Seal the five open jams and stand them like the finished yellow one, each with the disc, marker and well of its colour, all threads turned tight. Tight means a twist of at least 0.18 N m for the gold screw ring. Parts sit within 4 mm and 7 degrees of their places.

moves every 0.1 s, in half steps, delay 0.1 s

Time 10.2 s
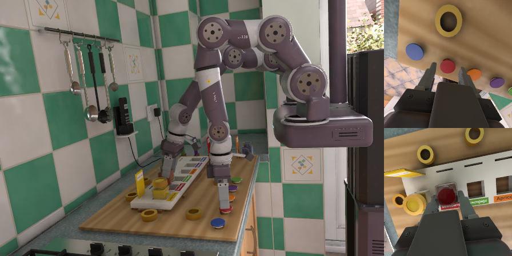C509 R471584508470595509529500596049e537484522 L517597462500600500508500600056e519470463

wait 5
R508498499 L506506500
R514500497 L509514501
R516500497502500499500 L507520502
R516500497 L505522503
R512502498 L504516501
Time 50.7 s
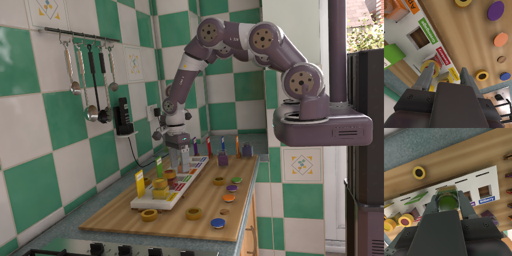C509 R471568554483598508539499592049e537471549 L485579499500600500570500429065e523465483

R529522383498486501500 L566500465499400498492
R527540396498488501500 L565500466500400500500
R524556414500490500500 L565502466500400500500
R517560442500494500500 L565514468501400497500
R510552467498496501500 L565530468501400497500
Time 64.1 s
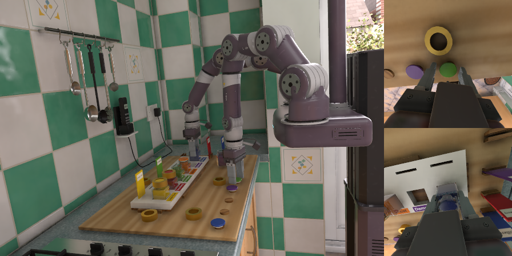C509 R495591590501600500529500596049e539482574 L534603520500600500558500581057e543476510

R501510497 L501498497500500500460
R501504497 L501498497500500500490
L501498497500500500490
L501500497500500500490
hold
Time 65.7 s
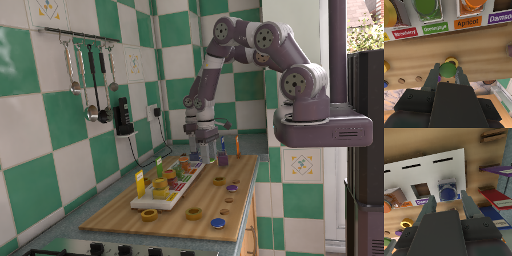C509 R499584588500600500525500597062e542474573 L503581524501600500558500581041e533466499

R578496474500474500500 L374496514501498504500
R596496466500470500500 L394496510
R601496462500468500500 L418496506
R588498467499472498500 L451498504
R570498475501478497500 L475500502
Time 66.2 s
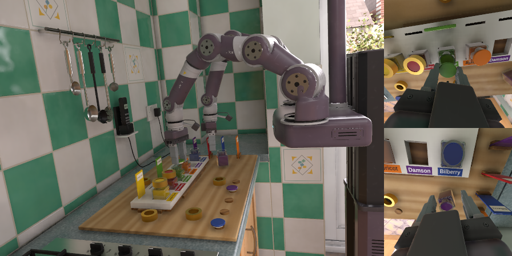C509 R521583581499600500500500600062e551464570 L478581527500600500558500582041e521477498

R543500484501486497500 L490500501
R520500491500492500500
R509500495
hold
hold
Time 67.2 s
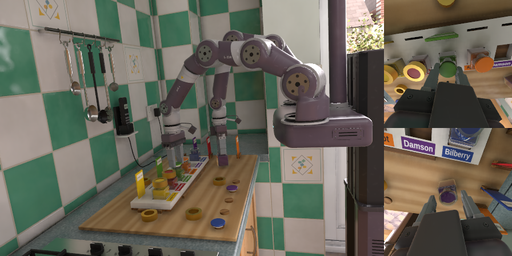C509 R527590579501600500492500600062e549468571 L476584528501600499558500582041e520481499

R503536497 L503504497500500500513
R504522499
R502508499
hold
hold
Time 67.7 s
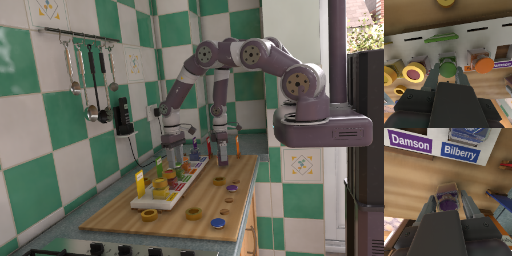C509 R528596579501600500492500600062e547472572 L476584528501600500558500582049e520481499

R499498498500500500460
R501498497500500500460 L502498499
R502498499500500500460
R502498499500500500490
R501498497500500500490
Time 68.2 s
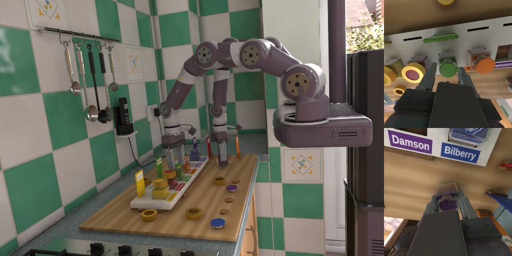C509 R527596579501600500492500600049e547472572 L476585528501600499558500582054e520481499

R501498497500500500490
hold
hold
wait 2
R502490499 L503486497
R501478497 L504474492500498500500
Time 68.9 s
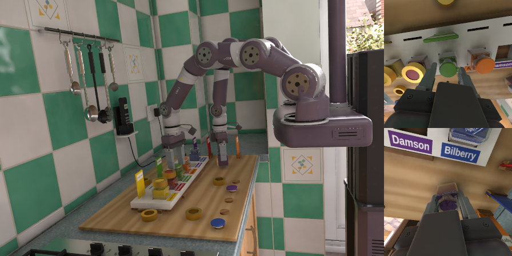C509 R527596579501600500492500600049e547472572 L477585528501600499558500582054e520481499

R497458497500502500500 L507474477500494500500
R487444494500504500500 L512482454500490500500
R469454489500510500500 L517488423501482502500
R446474484500516500500 L523496398501476502500
R421490478500522500500 L527500379500472500500
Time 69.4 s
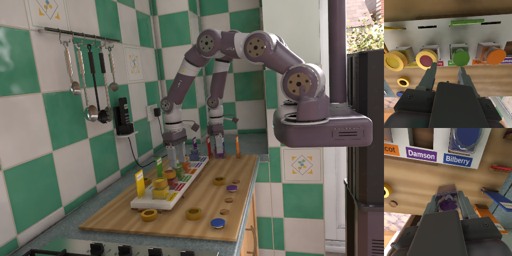C509 R521586577501600500500500600049e549466568 L480580512500600500547500588054e521471490

R401496474501526502500 L529500370497470499512
R396498471501528502500 L529504366498468501500
R400498472501528502500 L532510367500468500500
R418496476499524503500 L532528369500470500500
R440496484499518504500 L530548374498470501500
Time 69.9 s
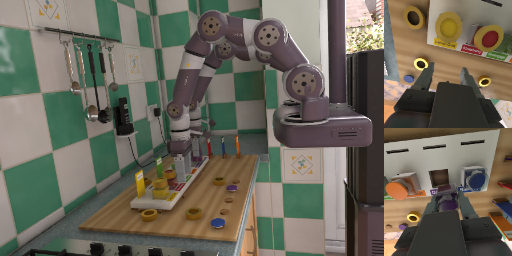C509 R495585570502600500524500597049e539475562 L488583478500600501520499598066e521464471

R463498491501512504500 L526560394498474501500
R482498497 L521560417498480501500
L515544449498488501500
R501496502498500501500 L508524474498494501500
hold
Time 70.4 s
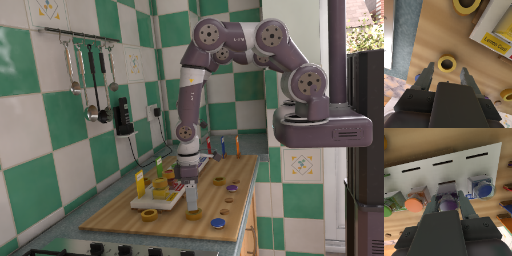C509 R489585569500600500529500596049e537478561 L493596459500600501504499600066e516472459

hold
L502498499
R504498499
hold
hold
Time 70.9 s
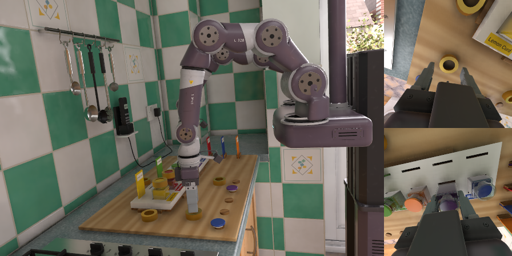C509 R489586569500600500529500596049e537478561 L493596459500600500504500600066e516472459

L503498501
L503498503
R503498503
hold
hold
R504496499
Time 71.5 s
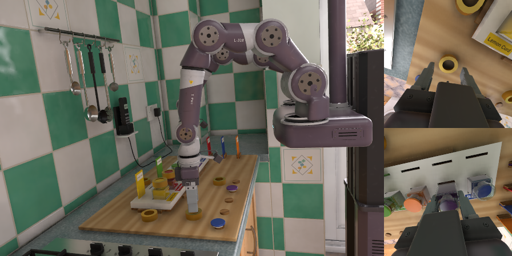C509 R490586569500600500529500596049e537478561 L493596459500600500504500600066e516472459

R504500499 L501506502
R501510497 L501518502
R502516499499500498500 L500530500
R502514499 L498538501
R502514499 L500532500
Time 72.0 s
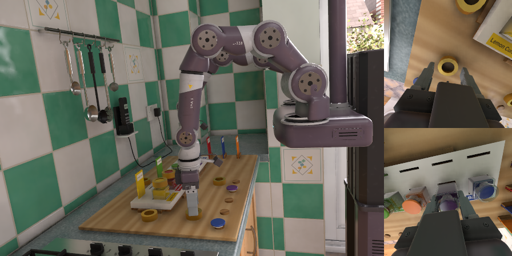C509 R490588569501600499529500596049e536480561 L493600459500600500504500600066e514476459

R504520499 L503516501
R504518501 L504504501500500500460
R503512501 L504498501500500500460
R503508501 L502498499500500500460
L502498499500500500490
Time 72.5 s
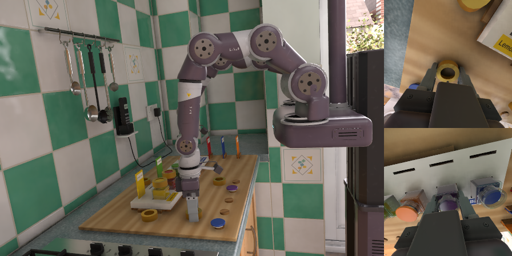C509 R490593569501600499529500596049e534484562 L493605460500600500504500600051e512480460

L502498499500500500490
L502498499500500500490
hold
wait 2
R502500499500500500513 L501488504500498500500
R502498499 L502472512500494500500
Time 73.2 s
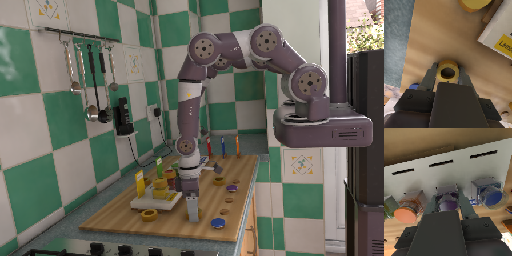C509 R490593569501600500529500596054e534484561 L492604460500600500503500600051e512479460

R502488499 L501444534500478500500
R504472501 L496418558500460500500
R508444504 L494406590500440500500
R511420509 L494412616502422499500
R525418525501500502500 L491438632502412499500
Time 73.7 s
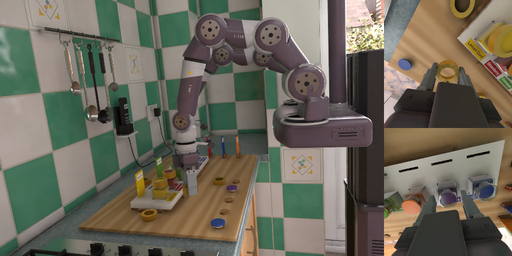C509 R491583570501600500529500596062e538475561 L491584478500600499460501592051e521464472

R544434542 L488466637502408499500
R566462565501500502500 L488486637503406501500
R585486584501500502500 L488496637503406501500
R594496593501500502500 L491500638504406501500
R599498594503500503500 L491498638504408501500
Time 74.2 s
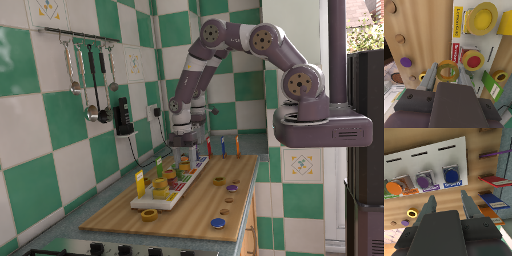C509 R506574585498600500529501596062e548464568 L487580510500600498407501537051e524467488

R599498594503500503500 L490498636503408501500
R595498591503500503500 L490498628503410501500
R582500576 L492500608503424501500
R564500559503502501500 L494500584503440501500
R542498537 L496500552503462501500
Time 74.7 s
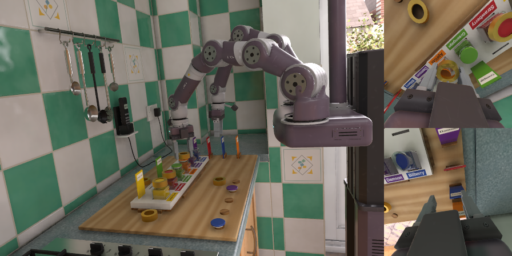C509 R528574609494600501529501596062e562459582 L483580543500600499408500461051e525480505

R522498516502500499500 L497498524503482501500
R509498503 L500498506
hold
L501498497500498500500
hold
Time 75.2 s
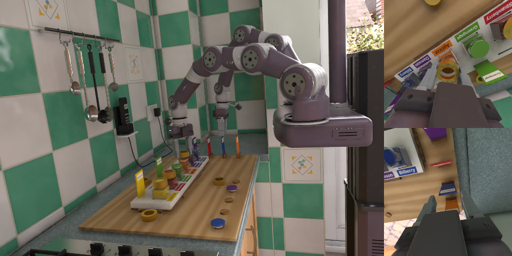C509 R532574613494600501529500596062e565459586 L483580548500600500414500450051e526485509

hold
hold
hold
R501496496 L501498496
L500498494
R501498496
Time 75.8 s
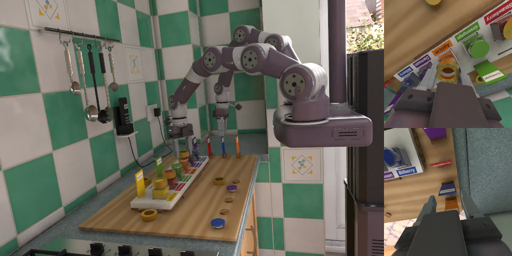C509 R532574613494600502529500596062e565459585 L483580548500600499414500449051e525485509

hold
hold
hold
L501506497
L501514497499500498500
L501518497
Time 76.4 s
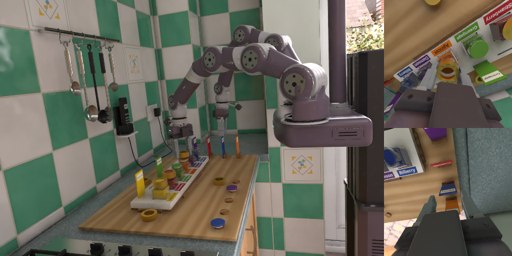C509 R532574612494600502529500596062e565459585 L482581548500600499414500449051e525485509

L501516497
L501512497
L501510497
L503508497
L503506497500506500500
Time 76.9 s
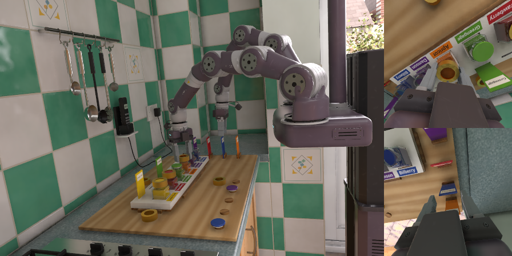C509 R532574612494600502529500596062e565459585 L482586548501600499414500449051e524489510

L501502497500534500500
L501502497500568500500
L501502496500594500500
L501502496500608500500
L501502496500614500500
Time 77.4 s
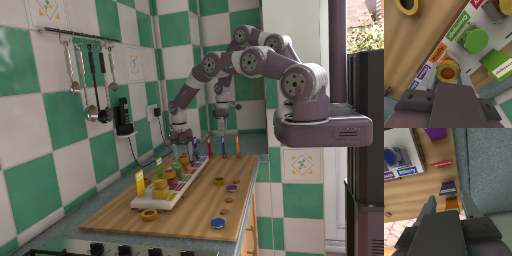C509 R532574612494600502529500596062e565459586 L482586548500600499400500501051e524489510

L501502496500614500500
L501502496500614500500
L501502496500616500500
L499502496500616500500
L499502496500614500500
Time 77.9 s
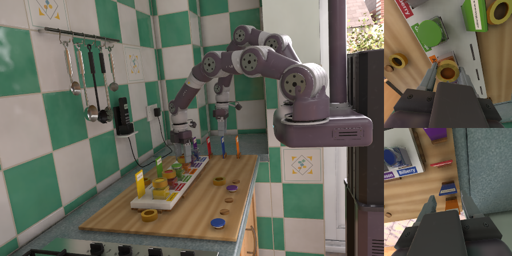C509 R532574612494600502529500596062e565459585 L482586548500600499444501583051e525489509

L499502496500614500500
L499502496500616500500
L499502496500616500500
L499502498500614500500
L499502498500614500500
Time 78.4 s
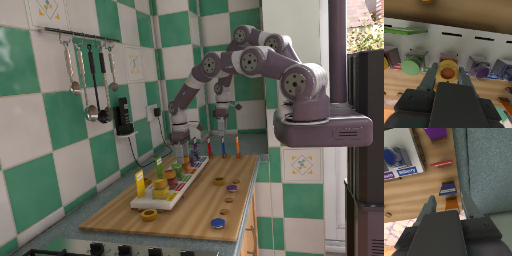C509 R532574612494600502529500596062e565459585 L482586548500600500545500589051e524490509

L499502498500616500500
L501502497501616502500
L501502497501616502500
L501502497500616500500
L501502497500614500500
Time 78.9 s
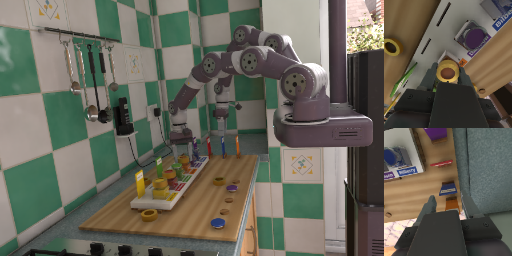C509 R532574612494600502529500596062e565459585 L482587548501600500600499493051e524490509

L501502497500614500500
L502502499500616500500
L502502499500616500500
L501502497500616500500
L501502497502614499500
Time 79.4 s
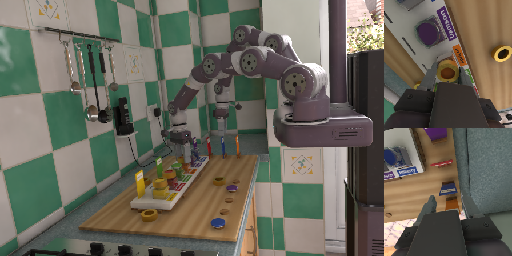C509 R532574612494600502529500596062e565459585 L482587548501600499542499409051e524490510

L503502497502612499500
L503502497500602500500
L503502497500586500500
L503502497500550500500
L503502497500518500500
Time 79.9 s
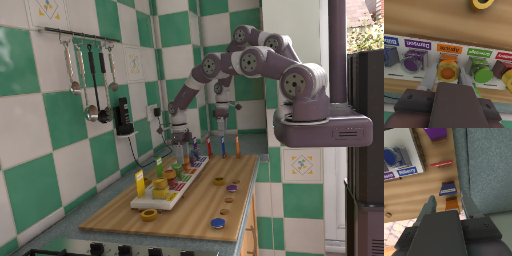C509 R532574612494600502529500596062e565459585 L482587548501600499460500408051e524490509

hold
hold
R497510499 L503502497500500500513
R496524499 L503502497500496500500
R497536499500498500500 L502500499500468500500
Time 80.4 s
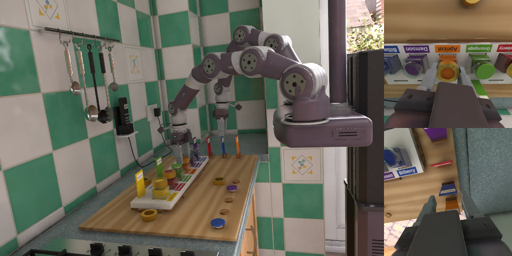C509 R532575613494600502529500596062e565460586 L482587548501600499453500412056e524490509

R499536498 L500498500500438500500
R501524497 L501498497500414500500
R503510497500500500460 L501496496500400500500
R503502497500500500460 L501496496500396500500
R501498497502500499460 L501498497500394500500
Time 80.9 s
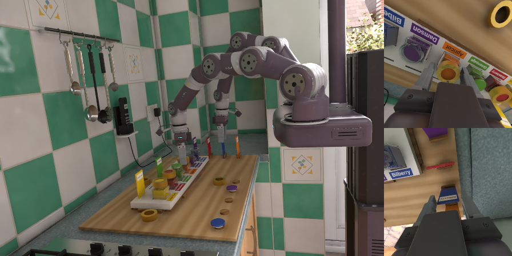C509 R531582613494600501528501596049e562465589 L482587548501600500521499402064e524490509

R501498497502500499490 L501498497500394500500
R501498497500500500490 L501498497500394500500
R501498497500500500490 L501498497500394500500
L501498497500394500500
L501496497500394500500
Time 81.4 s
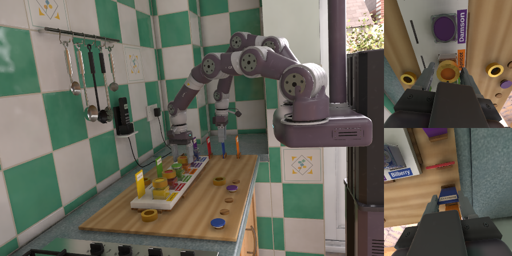C509 R531582613495600502528500596049e562465588 L482587548501600500589499455064e524490509

L501496496500396500500
L501498496500396500500
L501498497500396500500
L503498497500406500500
L503498497500422500460
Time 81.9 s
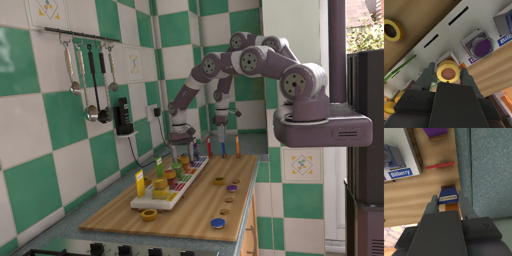C509 R531582613495600502528500596049e562465588 L482587548500600500582500557064e524490509

L501498497500454500460
L501498497500484500460
L501498496500498500490
L501498496500506500490
L501498497500534500490
